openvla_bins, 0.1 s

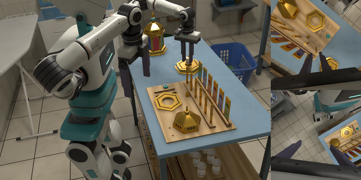R 8 -25 1034, 10 81 58, 49 -55 67, 128. L 285 -166 1560, 11 81 58, -82 -26 52, 30. Base. Camera 982, -10 -81 -58

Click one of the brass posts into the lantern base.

128 128 128 128 128 128 255 128 131 130 128 128 128 59 128 128 128
